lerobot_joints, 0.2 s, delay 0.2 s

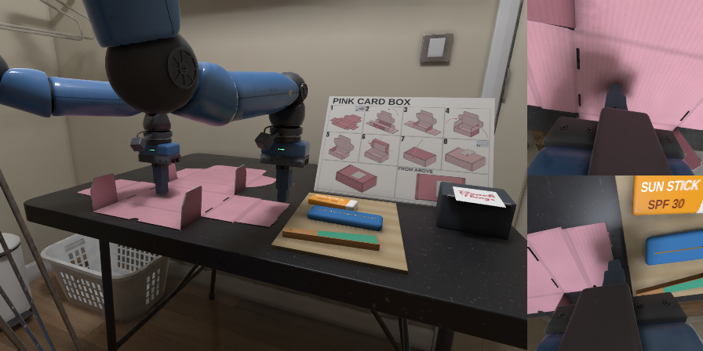R joints 12 8 86 1 -94 -11, 477 -295 49, 0 1 -100, -1 -100 -1, 0. L joints -24 13 74 0 -88 24, 475 39 22, 0 1 -100, -1 -100 -1, 0. Torso joints 717. Base. Camera -118 -476 259, 90 35 -26, 36 -93 1
{"right_j1.pos": 11.5, "right_j2.pos": 7.9, "right_j3.pos": 86.1, "right_j4.pos": 0.6, "right_j5.pos": -94.1, "right_j6.pos": -11.1, "right_grip.pos": 0, "left_j1.pos": -24.2, "left_j2.pos": 13.2, "left_j3.pos": 74.2, "left_j4.pos": -0.2, "left_j5.pos": -87.7, "left_j6.pos": 23.8, "left_grip.pos": 0, "t1.pos": 717.4, "forward.pos": 0.0, "left.pos": 0.0, "turn_left.pos": 0.0}

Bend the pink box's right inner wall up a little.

{"right_j1.pos": 12.7, "right_j2.pos": 8.5, "right_j3.pos": 81.4, "right_j4.pos": 0.2, "right_j5.pos": -90.1, "right_j6.pos": -12.4, "right_grip.pos": 0, "left_j1.pos": -24.1, "left_j2.pos": 13.7, "left_j3.pos": 71.1, "left_j4.pos": 0.0, "left_j5.pos": -85.0, "left_j6.pos": 23.7, "left_grip.pos": 0, "t1.pos": 717.1, "forward.pos": 0.0, "left.pos": 0.1, "turn_left.pos": 0.0}
